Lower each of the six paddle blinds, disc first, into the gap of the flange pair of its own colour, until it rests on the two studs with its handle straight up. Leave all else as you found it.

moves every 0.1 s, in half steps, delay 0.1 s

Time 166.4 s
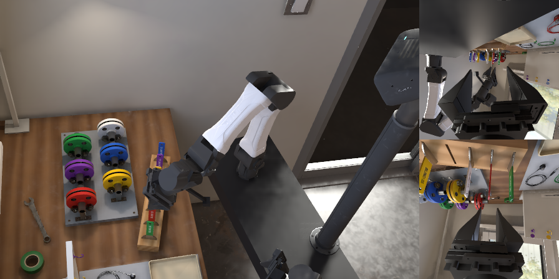C551 R496807436434575508495506400032 L567809387434546560440516422075

R499514497
R496532494499504502500
R492554488
R494576489498504499500
R497584492500504500500
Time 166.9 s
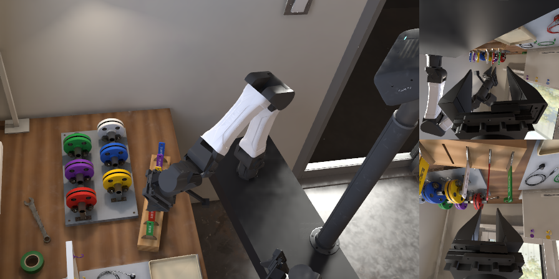C551 R496809436434575508495506400032 L567809387435546560440516422075

R501572498500504500500
R503556499499502502468
R501536498499502502500
R499524497
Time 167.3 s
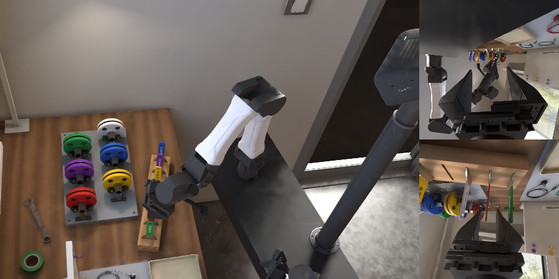C551 R497820436437577510494508401025 L567809387434546560440516422075

hold
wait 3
R499480493497500501500
R498446490497498501500
R492418494499492497500
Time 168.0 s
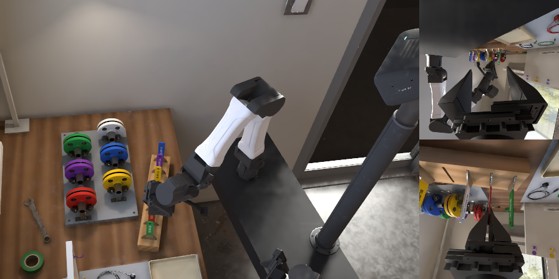C551 R497821437437576511494509401002 L567809387434546560440516422075

R480396496500482496500
R454398500499472491500
R431418503498464488500
R409434514499462487500
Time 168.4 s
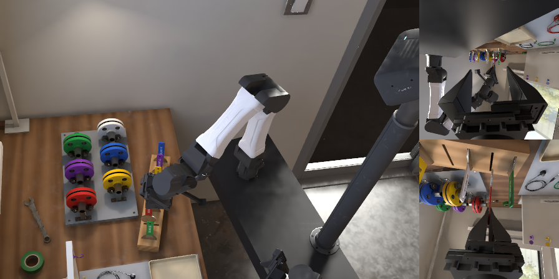C551 R493809436437577507499508400002 L567809387434546560440516422075

R395442516498460488500
R390452514497458488500
R390456514496460490500
R391458517493462491500
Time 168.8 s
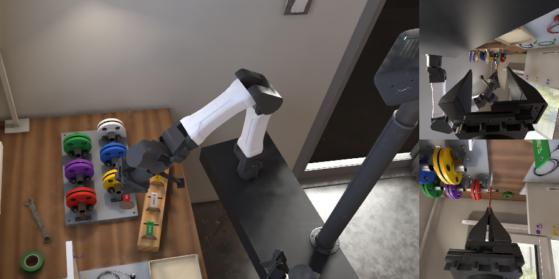C551 R476799440438578498511506401002 L567809387435546560440516422075

R390460518493466491500
R390464523495472491500
R393468526497478492500
R408476526496484494500
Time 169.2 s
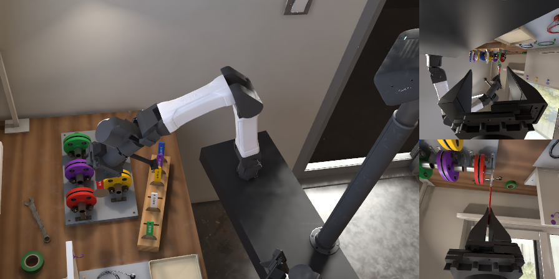C551 R457791444438578489521503402002 L567809387435546560440516422075

R424486524498490495500
R446498520498494495500
R461508516500498496500
hold
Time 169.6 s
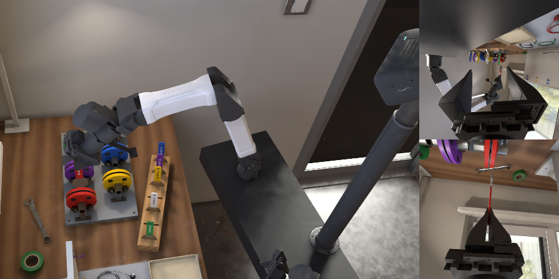C551 R444787448438577487523502403002 L567809387434546560440516422075

hold
R495506502
hold
R491498501499496502500
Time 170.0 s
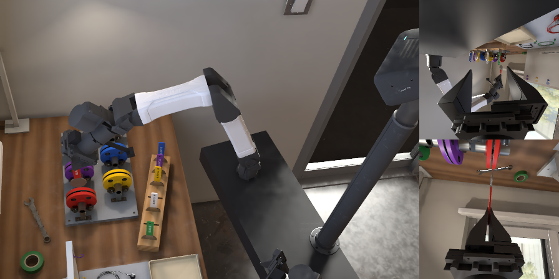C551 R443789448439578487523502403002 L567809387434546560440516422075

R487488501499496513500
R480484500498494521500
R482518501498496519500
R487552501500496511500
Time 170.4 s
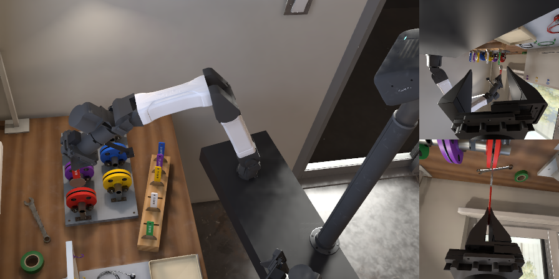C551 R443790448438577487524503403002 L567809387434546560440516422075

R488550502499498508500
R483538499
R482530497499498508500
R486530498
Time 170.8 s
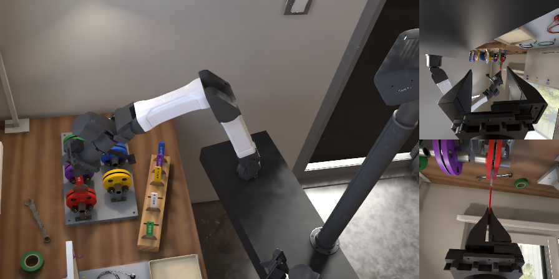C551 R444798449438577488524504403002 L567809387434546560440516422075

R488526497
R488524497498498504500
R490520498
hold
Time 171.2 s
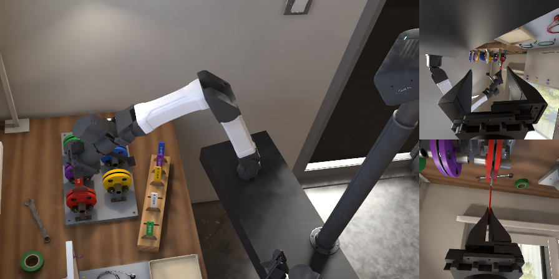C551 R443800449437577487524504403002 L567809387434546560440516422075

R489518500
R487530501497502503500
R484544502492508503500
R484560502491508505500
R487574501
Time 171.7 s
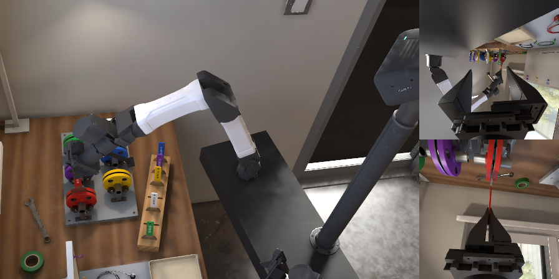C551 R443801449436576487523503403002 L567809387434546560440516422075

R493580501495506502500
R497580501496504498500
R507580503499504493500
R517578505499502487500
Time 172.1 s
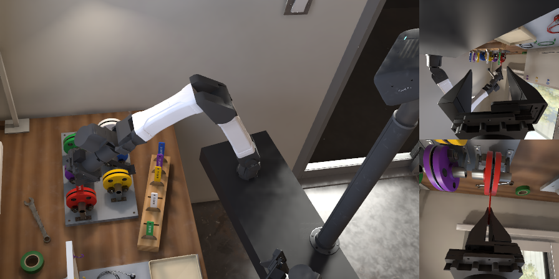C551 R444811450437577488522502402002 L567809387434546560440516422075

R507554503499502493500
R501536503497502497500
R499534502
R499532502
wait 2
R499524502499502497530
R499516502
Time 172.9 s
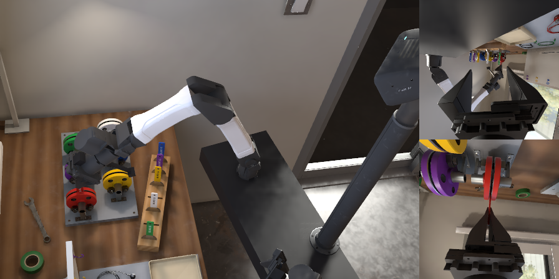C551 R443813450437577488522502402002 L567809387434546560440516422075

hold
R499514502
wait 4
R522486500501508498500
R543460501503514497500
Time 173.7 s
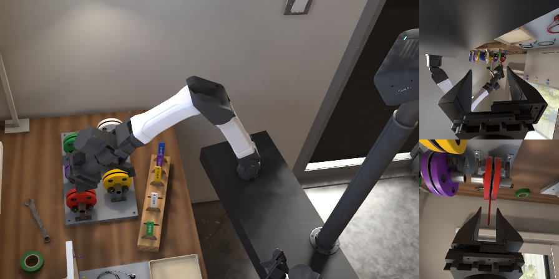C551 R443813450437577488522502402032 L567809387434546560440516422075

R572442498505522498500
R598426494506530502500
R605420473502534512500
R606434460499538517500
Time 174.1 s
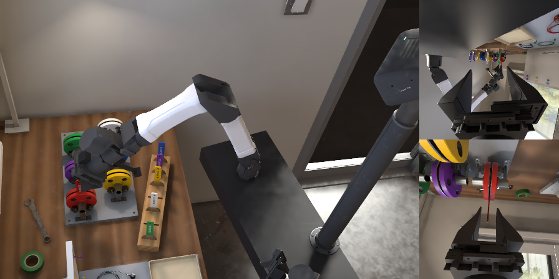C551 R450810449438578492516503401032 L567809387434546560440516422075

R618464459502540512500
R630492464506540502500
R634506466506540501500
R636510467506538501500
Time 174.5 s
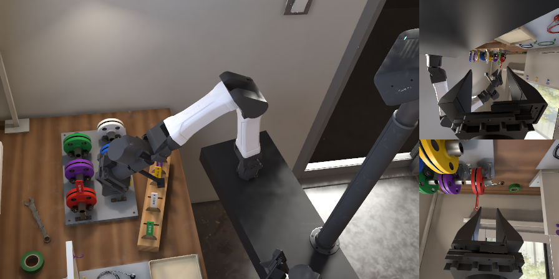C551 R466802440433574499505504400032 L567809387435546560440516422075

R630508466506532502500
R618508468
R600522475509518499500
R583538483510510496500
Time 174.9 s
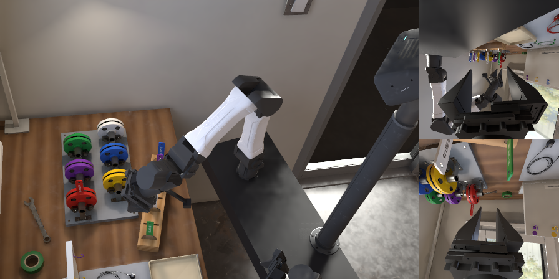C551 R485804431433574506496505400032 L567809387434546560440516422075

R557540488510504498500
R535536489504502500500
R518528494
hold
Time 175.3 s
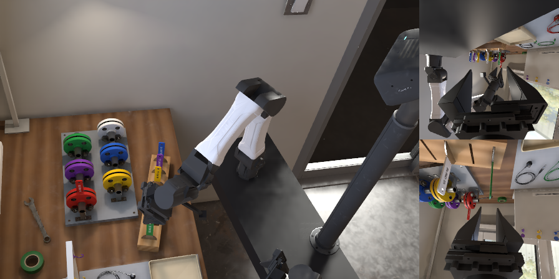C551 R494808426434575508496507400032 L567809387434546560440516422075

hold
hold
R494532499502500505500
R490548498501496507500
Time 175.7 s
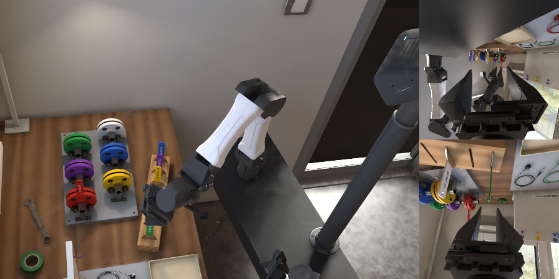C551 R495809425434575508495507400032 L567809387434546560440516422075

R491568501
R495576502
R497566503503498503500
R497550503504498502468
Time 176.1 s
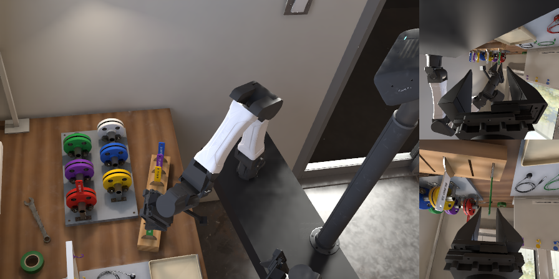C551 R495817426434575508496508400032 L567809387434546560440516422075

R497534503
R498522504
R500518504504498502500
hold
